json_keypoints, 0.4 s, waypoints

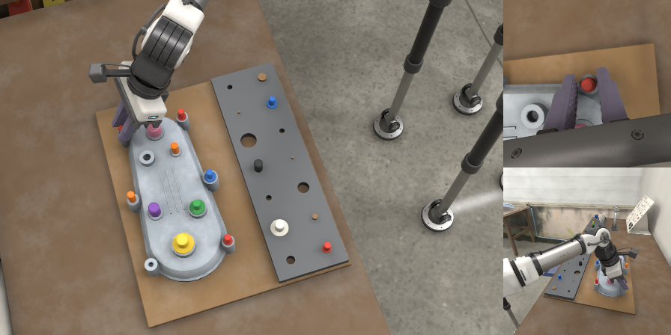R 912 29 66, 51 3 -86, 4 -100 -1, 22. Base. Camera 885 650 1134, -14 -39 -91, -93 36 -1
{"arm": {"points": [851.3, 25.5, 168.9, 911.4, 49.9, 65.8, 913.2, 8.3, 65.4]}, "base": [0.0, 0.0, 0.000]}

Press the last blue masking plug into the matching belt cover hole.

{"arm": {"points": [813.4, 29.1, 194.4, 873.5, 53.7, 91.4, 875.2, 12.1, 90.9]}, "base": [0.4, 0.0, 0.000]}
